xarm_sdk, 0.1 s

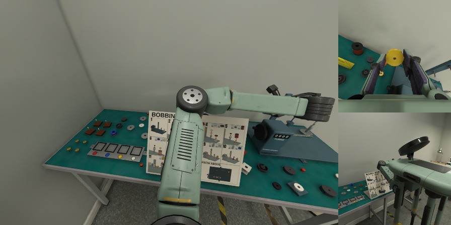R 799 -358 254, 88 7 -46, 26 -90 36, 42. Base. Camera 243 12 555, 80 11 -58, 14 -99 0
arm.set_servo_cartesian([798.9, -357.5, 253.8, 141.8, -54.1, 48.6])
arm.set_gripper_position(296)
base.move(0.0, 0.0, 0.0)

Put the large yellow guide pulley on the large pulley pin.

arm.set_servo_cartesian([805.5, -413.9, 250.7, 133.7, -61.0, 53.6])
arm.set_gripper_position(239)
base.move(-0.1, 0.0, 0.0)
